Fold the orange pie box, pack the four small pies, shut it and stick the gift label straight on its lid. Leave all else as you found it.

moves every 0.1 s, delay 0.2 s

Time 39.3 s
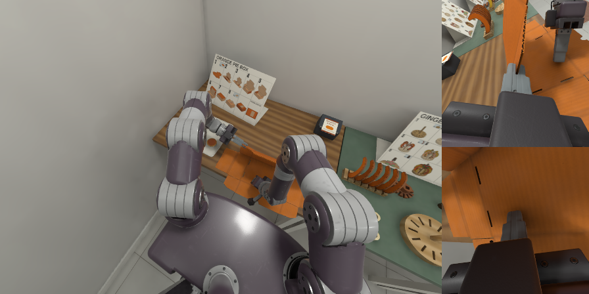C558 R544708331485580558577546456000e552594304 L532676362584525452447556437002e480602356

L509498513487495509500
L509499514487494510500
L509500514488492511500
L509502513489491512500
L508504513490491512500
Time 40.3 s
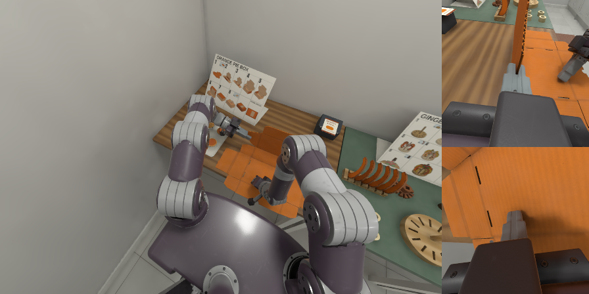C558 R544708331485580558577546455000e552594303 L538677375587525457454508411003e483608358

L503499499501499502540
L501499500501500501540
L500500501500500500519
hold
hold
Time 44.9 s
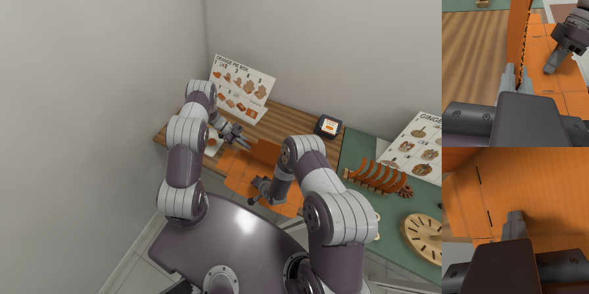C558 R544708332485580559577547456000e552594304 L535675359580543457446520418006e484590353

hold
hold
hold
L501504497500500500500
L499506495501500499500
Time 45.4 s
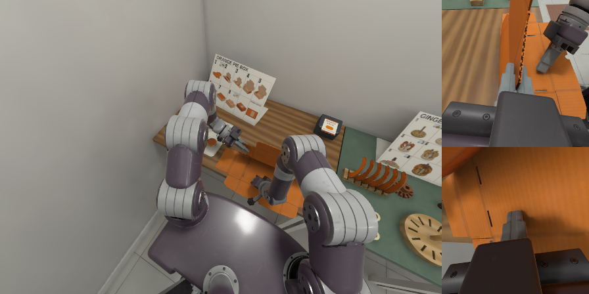C558 R544708332485580559577547456000e552594304 L534677356579543456445518419006e484590353

L498509492502501499500
L497510491503501498500
L497511491503500498500
L497512491502500498500
L497514492502500499500
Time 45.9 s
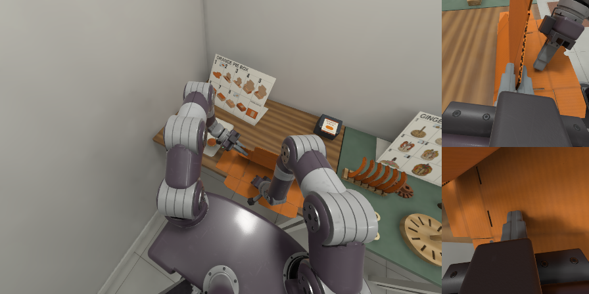C558 R544708332485580559577547456000e552594304 L532680352580543457445523420006e483591353

L498515492501501499500
L499516494
L499516495499501501500
hold
hold
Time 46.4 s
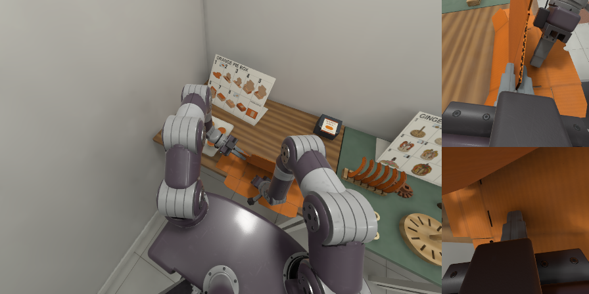C558 R544708332486579559577547456000e552594305 L530683349582542461447529421006e481593353

L502510500497502502500
hold
hold
hold
L502506501
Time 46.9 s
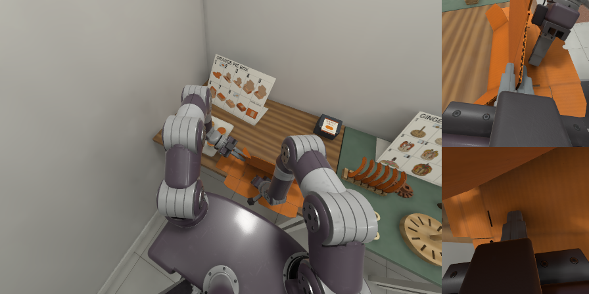C558 R544708332485579559577547456000e552594305 L530685348581543460446529421006e480594353

hold
hold
hold
hold
hold
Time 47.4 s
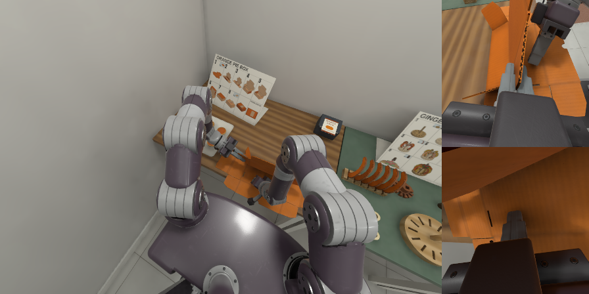C558 R544708332485580559577547456000e552594304 L530685348581543459445528421006e481595353

L501504500501500499500
L500505500502500499500
L499505500502500499500
L499505500502500499500
L499505501502500499500
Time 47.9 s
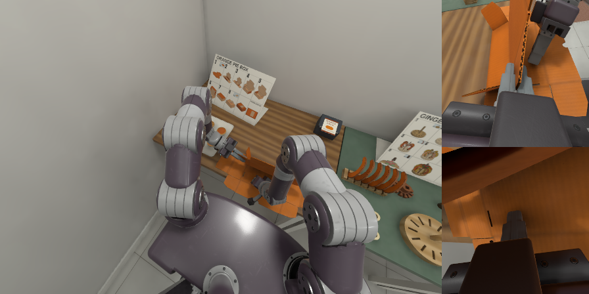C558 R544708332485580559577547456000e552594304 L529686347581543460446530422006e480595353

hold
L500503503
hold
hold
hold
hold
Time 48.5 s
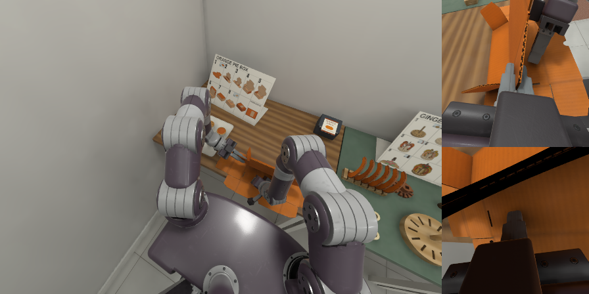C558 R544708332485580559577547456000e551594304 L529687347582543462446533422006e479595353

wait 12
L500504502500500500500
L499506502501500499500
L499506501502500499500
L499506501
L500506502500500500500
hold
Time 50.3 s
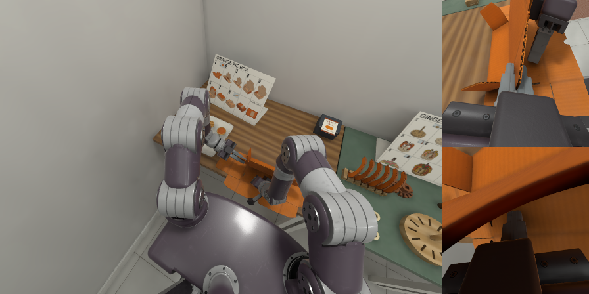C558 R544708332485580559577547456000e551594305 L529687346583542463447536423006e479596353

hold
hold
hold
hold
hold
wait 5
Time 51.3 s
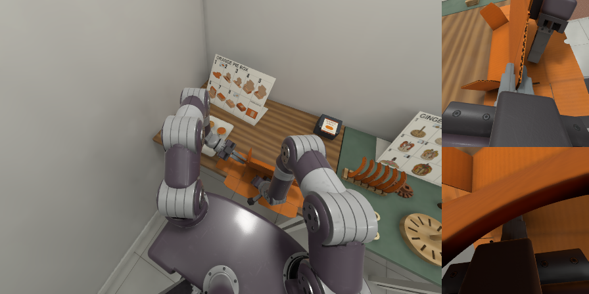C558 R544708332485579559577547456000e551594305 L529688346583542463447536423006e479596353

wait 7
L501506502
L501507502
L502507501
L503508501500501501500
hold
hold
hold
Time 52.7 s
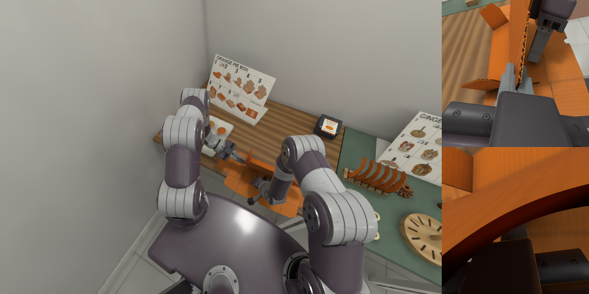C558 R544708332486580559577547456000e552594305 L529688346583542464447537424006e479597353

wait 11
L505503505496500502500
L506498508492500504500
L508492512489501506500
L510487515488500506500
L511485517489499505500
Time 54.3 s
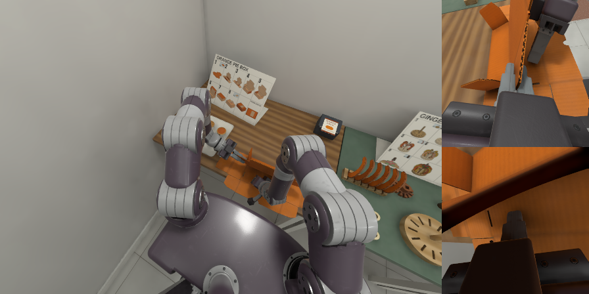C558 R544708332486580559577547456000e552594304 L529687347582543461446531422006e480596353

L511485518490499504500
L511487519492499504500
L512489520493499503500
L512491522493499503500
L512493522493499503500
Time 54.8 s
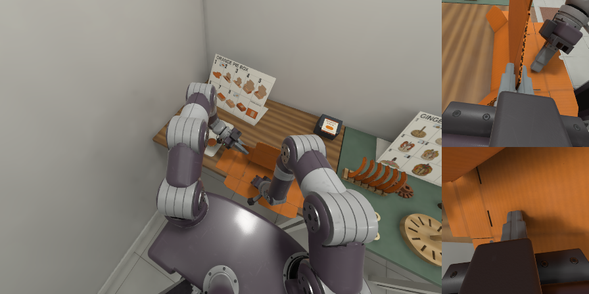C558 R544708331485580558577547456000e552594304 L534679355576542451443508418006e484593354

L513496523493498503500
L512498522494498503500
L510500519495499502500
L508502515497499501540
L505502508499499500540
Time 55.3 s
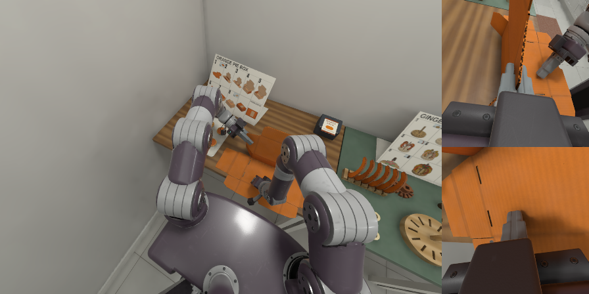C558 R544708331485580558577547456000e551594304 L539674367573540445443491418006e488598356

L502502502500499500540
L501500501500499500540
L501499500500499500532
L500499500
hold
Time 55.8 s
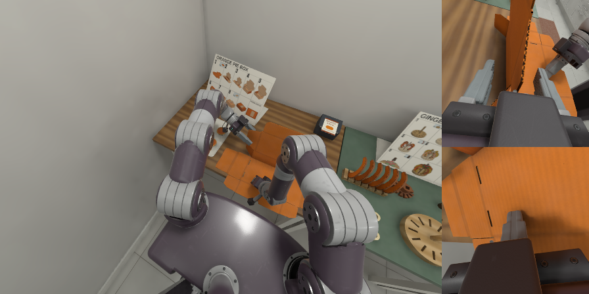C558 R544708331485580558577547456000e552594304 L541675370573539444444487418078e489603357

hold
hold
hold
R503495497 L492492506
R509484495 L483485511500499500470
R526480491498498502500 L476483505498495503500
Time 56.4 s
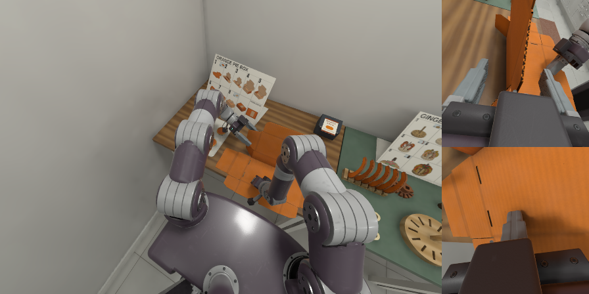C558 R544708331485580558577546456000e551594304 L541675371573539444444487418080e489602357

R543485483497496505500 L473485494496491507500
R552489479497495506500 L476491481494486511500
R554492480497495506500 L479499470492482513460
R553493482497495506500 L482504467492481513460
R553493482498495506500 L484507468492481514480
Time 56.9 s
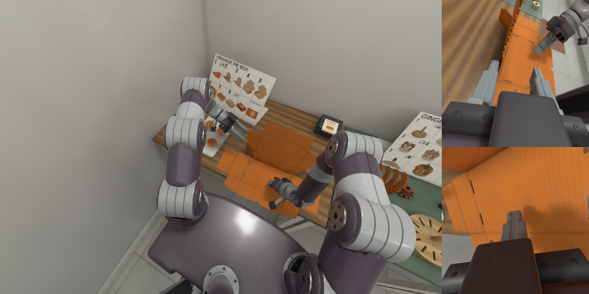C558 R563700323477581553576549458000e575585298 L528668368578544455462476411035e480589354

R552495485498495506500 L495511474490482514500
R554498488498496506500 L507516480488483514500
R557500491498497507500 L515520483487483515500
R558501495498497508500 L518521485487483514500
R556503503498496507500 L517520485488482514500
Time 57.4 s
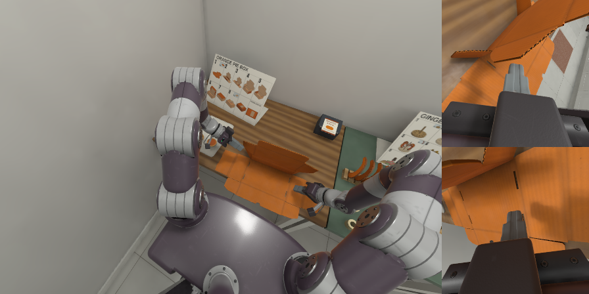C558 R594697315463580548574556463000e606583283 L526674355577558473504454411000e477576347

R551504511498497505500 L516520484488482514500
R540504516498498504500 L516520484488483514500
R527503518498499502500 L517521485488483513500
R513501512 L524523488489483512500
R503500505 L531526490490484511500
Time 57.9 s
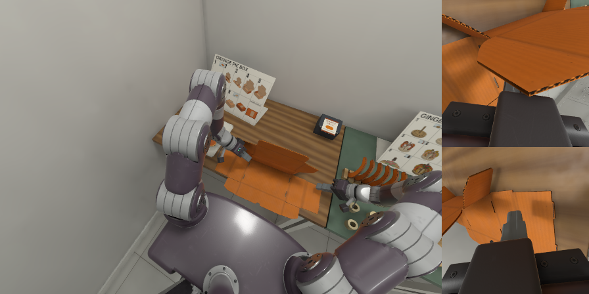C558 R620699320452576543569563465000e620594276 L535686347567572482545441433000e490576344

L537529492491484510500
L538531494493485509500
L526529497496491506500
R499499500500499500500 L512526499499496502500
L503517500
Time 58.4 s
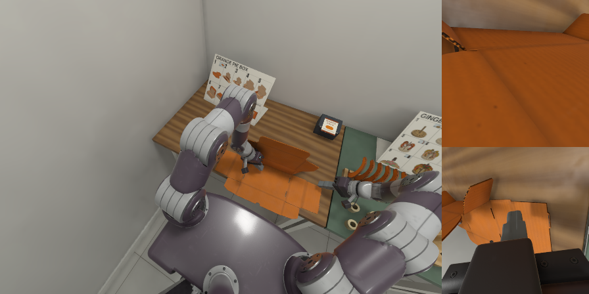C558 R622699322452577542569563464000e620596277 L553702342556582486573444461000e511586339

L500508501
L499504500
L499502500
L499503500
L499504500
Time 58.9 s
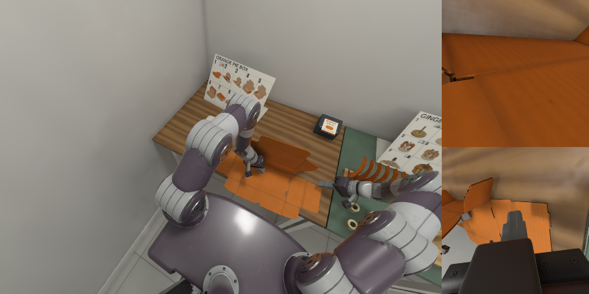C558 R622699322452577542569563465000e620597278 L555709342555582487574444463000e515593340

L499504500
hold
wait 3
R499499501
hold
hold
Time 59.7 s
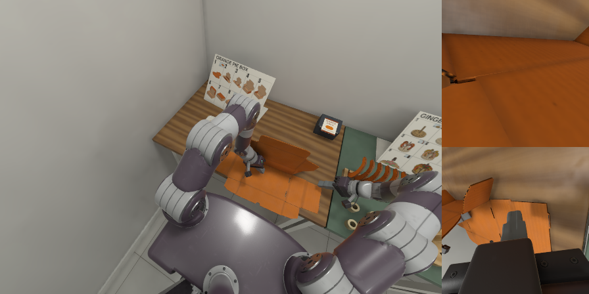C558 R622699322452577542569563465000e620597278 L555709342556582487574444463000e515594340

hold
R497500509502501500500 L499504500
R495500520503501500500
R494501530504501500500
R494501537506501500500
R494501539505501501500
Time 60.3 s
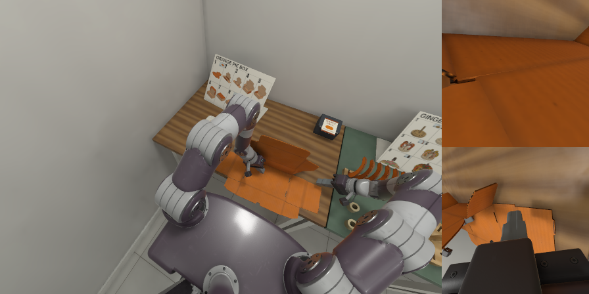C558 R621700327452576544569564466000e619598280 L555710343556582487574444463000e515594340

R493501537502500502500 L499504500
R485502532500498504500
R477501523498497505500
R479497501498497503500
R485495479498497501500
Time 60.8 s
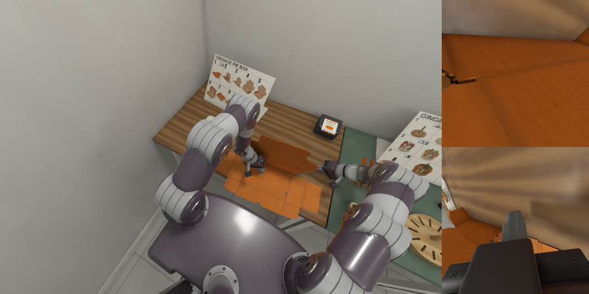C558 R617701347448571547566568470000e613608289 L555710342556582487574444463000e515594340

R493498468
R495504467
R494507470500500501500
R490508471
R482506476
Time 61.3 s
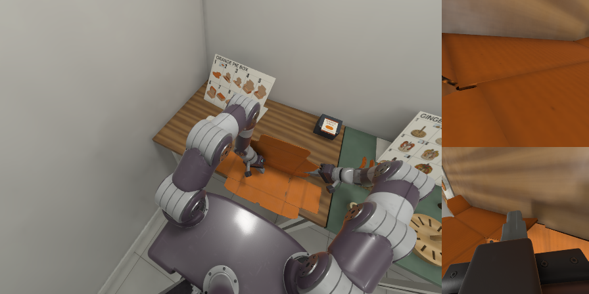C558 R610701338445571544566569470000e614603287 L555710343556582487574444463000e515594340

R474503482499499499500
R468501489498499496500
R466499494497500494500
R462500498497501493500
R461501503497501492500
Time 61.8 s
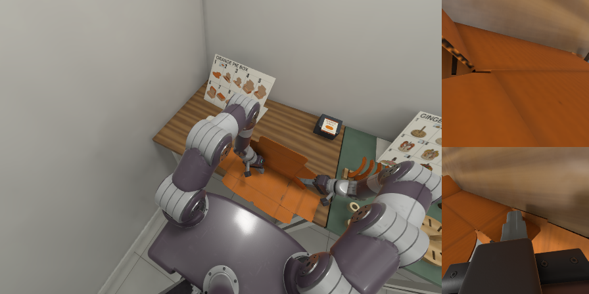C558 R601703327447573544568567470000e613597286 L554710342555582486574444463000e515594341

R463503512497501489500
R467505521496502485500
R476505530499504485500
R482504531503504489500
R500500500500500500514 L500499500500500500500
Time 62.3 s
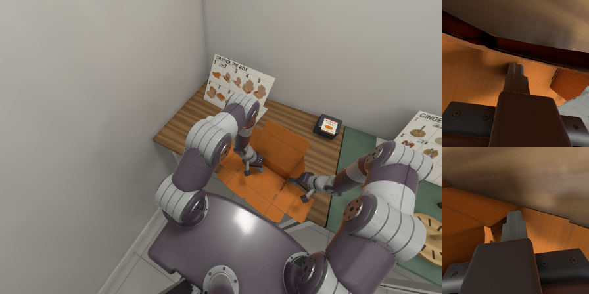C558 R586703330466584541579550464000e597587295 L553709344554583487575446462000e514593341

R501499500500500500505 L500498501
hold
hold
hold
hold
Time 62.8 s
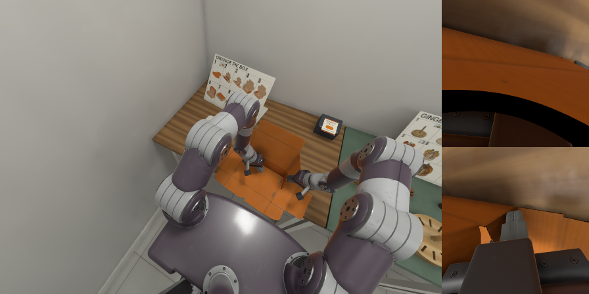C558 R586704331469586542580547462000e595587295 L553709343554583487575446463000e514592340

R503498497501503499500 L500503500
R507496493502507499500 L500505499
R512495488502511499500 L500505499
R515496484502513498500
R517498482503510497500
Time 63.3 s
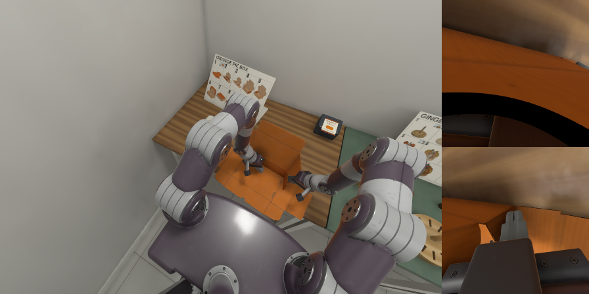C558 R587703330472585544578547459000e596586293 L554709343554583487575445463000e515593340

R517501480502507497500
R517505480502504496500
R515508480501502496500
R509510486
R502512493500501499500
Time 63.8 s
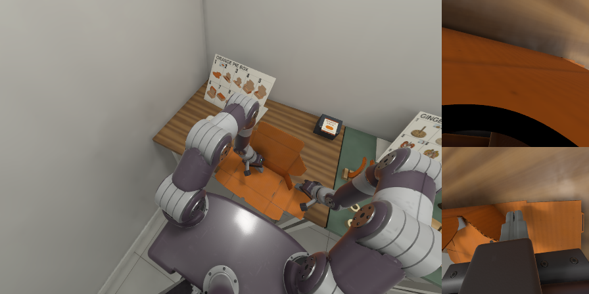C558 R596703319484584552573545449000e602586286 L554710344554583487575445463000e515594341

R499511497
R499508499
R500505500
hold
hold
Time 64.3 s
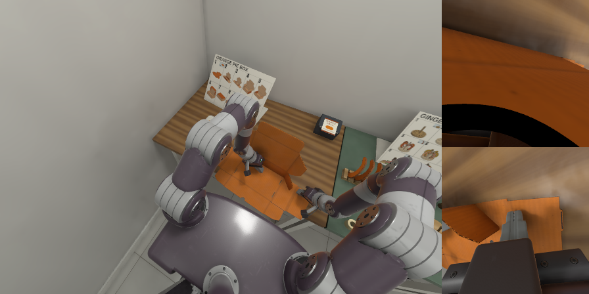C558 R599708315486584552573544448000e606591284 L554710344554583487575445463000e515594341

R503504502500499500500 L503503500500499500500
R506504504500498500500 L506503500
R511504507499497499500 L510503500501498500500
R515504509500497499500 L513504500501497500500
R516504510500497500500 L514504501500497500500
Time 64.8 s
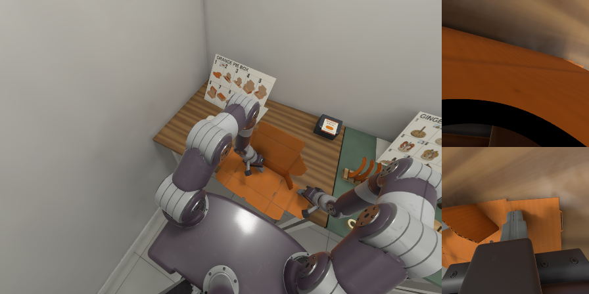C558 R600708316485584552574545450000e607592284 L555709344555583488575445464000e516594341

R517504510500497500500 L514504501500497500500
R517504511500497500500 L514504501500496500500
R516504511500497499500 L514503502500496500500
R513504508500497499500 L512503501
R510504507501498499500 L510504501500498500500
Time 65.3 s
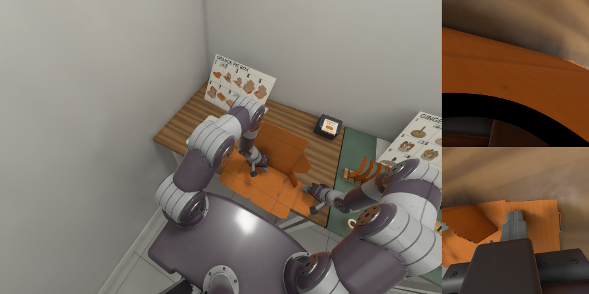C558 R608708320481584551577544454000e611592284 L561709345555583492578445469000e520594339

R506504505
L504503500501500499500
hold
hold
R502492500 L503504500500503499500
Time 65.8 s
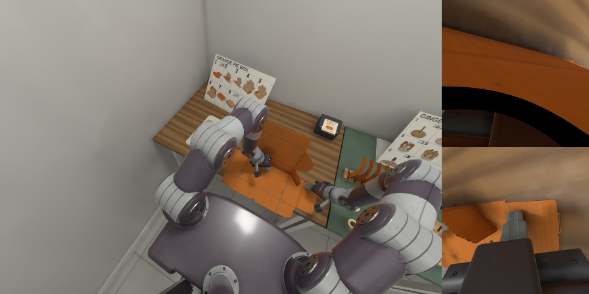C558 R611708322480584550579544457000e612593283 L563709345555583494579445471000e521594337

R502479497501499499540 L503504500499505497500
R499468493504493497540 L502504500499507495500
R494462490508486495532 L500505500499509494500
R491460489510481494500 L500506501499508494500
R491460490510480493500 L500506501500506496500
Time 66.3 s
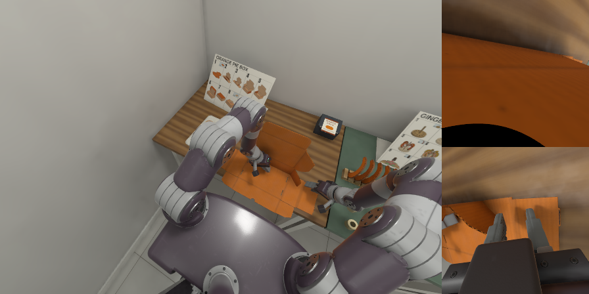C558 R611700320480583551582543461040e610585280 L563709344558581488574442467000e519595339

R490460491510479493500 L500507502
R489462494510479493500 L500507502502501500500
R489465504511480492500
R490469516511481491500
R490471524511481490500
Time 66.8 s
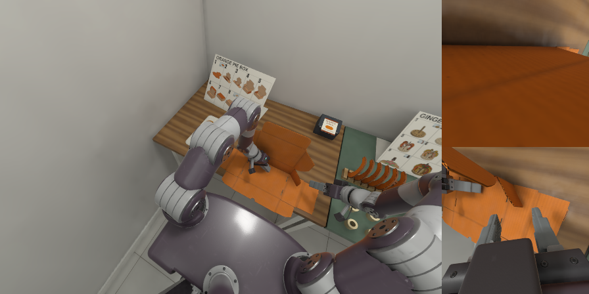C558 R606678315471577557594534502050e607568271 L564709345562576481567436462000e517599343

R489474528511481490500
R487487530509484492500
R486500531507489494500
R487511527504494497500
R490516519501498499460
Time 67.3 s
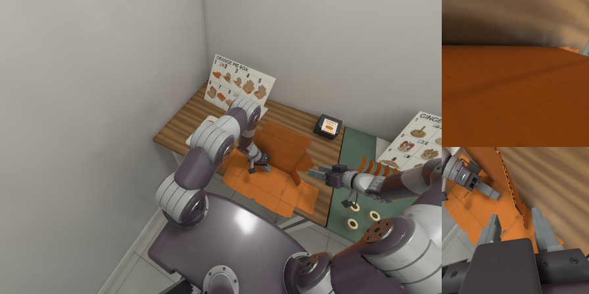C558 R600665327464572560591512539050e599561274 L564709345562576481567436462000e517599343

R494511510500500500460
R498504503500501500460
hold
hold
hold
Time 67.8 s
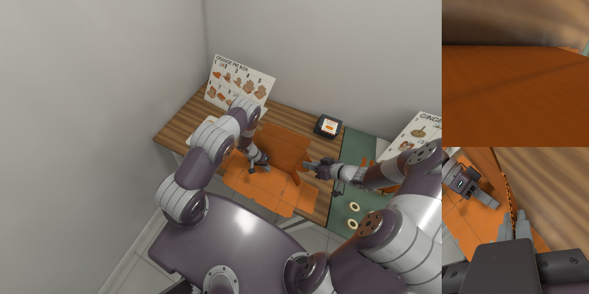C558 R596670336464571560589508545007e598566280 L563709345562576481567436462000e517599342

hold
R500501501500496502500
R500501502500491502500
R501501504501487503500
R501501504501484503500
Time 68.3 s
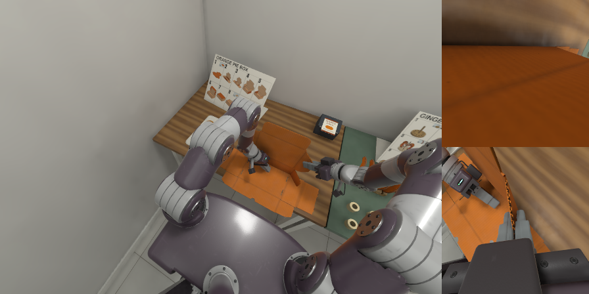C558 R596670336461571559587508549006e598567281 L564709345562576481567436462000e517599343

R501501504501482503500
R501501504502481503500
R501501504502481503500
R501501504501482503500
R501501504501482503500
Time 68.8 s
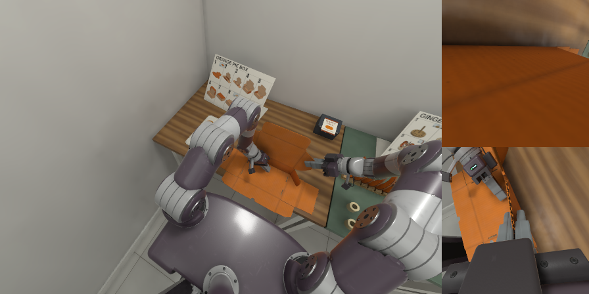C558 R598670337442569544567509574006e603573284 L563709345562576481567436462000e517599343

R501501505501482503500
R500501505501481503500
R500501504501481503500
R500501505501482503500
R500501505501483503500 L499507502
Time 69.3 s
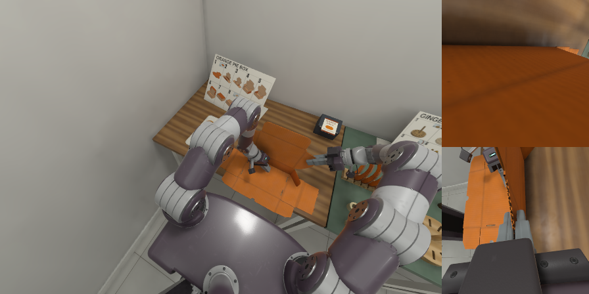C558 R599670339428566522537510593006e606585289 L563709345562576481567436462000e517599342

R499501504501485502500
R499501503501489501500
R499501501500494501500
hold
R499501500500500500500
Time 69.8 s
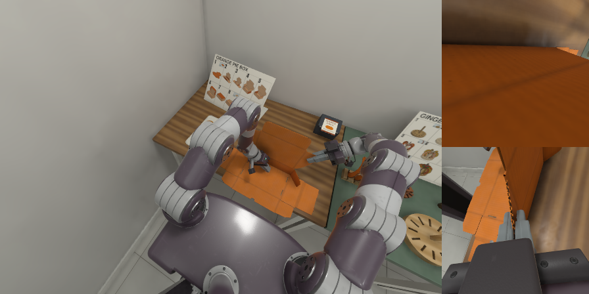C558 R600670341423564502510509599006e606600295 L563709344562576481566436462000e517599342

hold
hold
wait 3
R498501499
R498500499499504500500
R497500498499508500500
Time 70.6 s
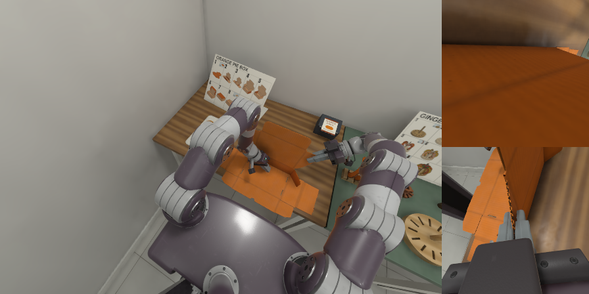C558 R600670342423564502510509599006e606601295 L563709345562576481566436462000e517599342

R497500497499512499500
R496500496498515499500
R496500496498517499500
R496500496498516500500
R496500497498513500500
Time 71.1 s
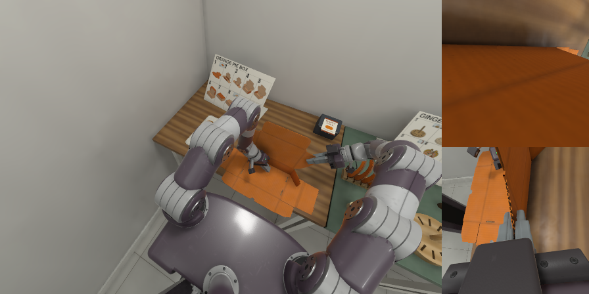C558 R599670340427565519532509594006e606590292 L563709345562576481567436462000e517599343

R497500498498509500534
R497501499499505500500
hold
hold
R502498501
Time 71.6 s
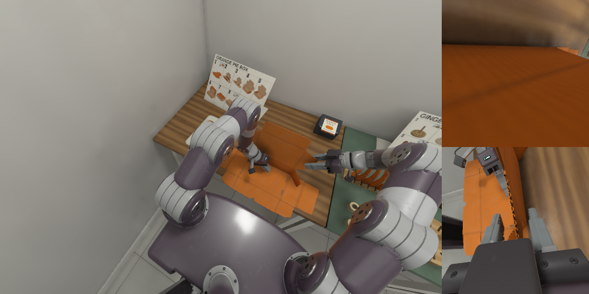C558 R599670338433567532550509586040e606581287 L564709345562576481566436462000e517599342

R508491497
R516484493499501501500
R521484489498504501500
R521489486496509502500
R514499485493515503500
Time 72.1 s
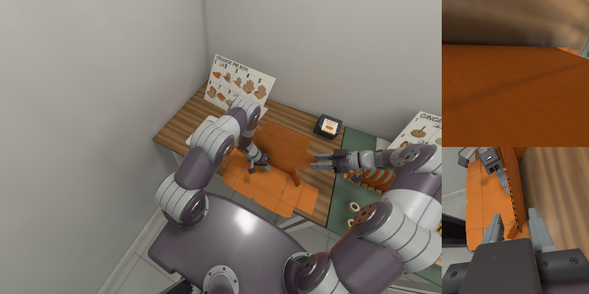C558 R604666336432566532551511585040e607580285 L563709345562576481566436462000e517599342

R507509487491520504500
R505515488490522504500
R505517487490522504460
R504516487490522504500
R504516487490522504500
